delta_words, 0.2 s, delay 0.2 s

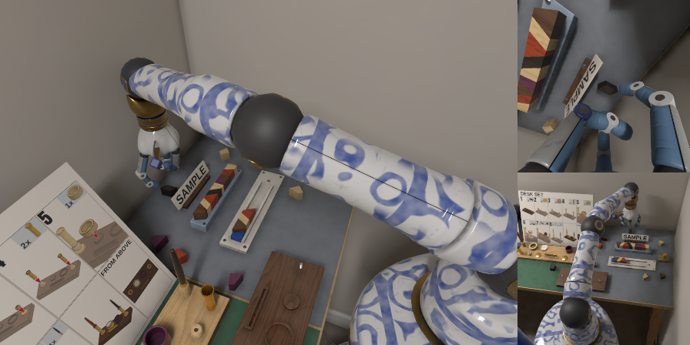R -225 539 582, 0 100 0, -94 0 33, 49, tips 0 28 102, 30 17 146, -29 17 147. Base. Camera 606, -1 67 74, 100 2 0

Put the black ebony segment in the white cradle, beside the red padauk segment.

R left 2 down 33 away 1 ccw 1 open 1t500500500i500500500m500500500 B500500500
